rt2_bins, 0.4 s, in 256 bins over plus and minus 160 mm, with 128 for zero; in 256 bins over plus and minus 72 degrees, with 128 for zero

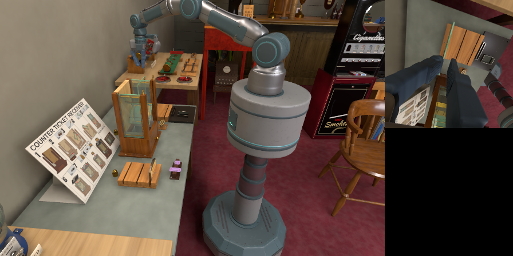R 635 -462 330, 3 0 -100, -99 13 -3, 13. Base. Camera 414 949 743, -6 -85 -52, -100 5 2

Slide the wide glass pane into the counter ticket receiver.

0 128 128 100 128 128 128 218 128 128 128
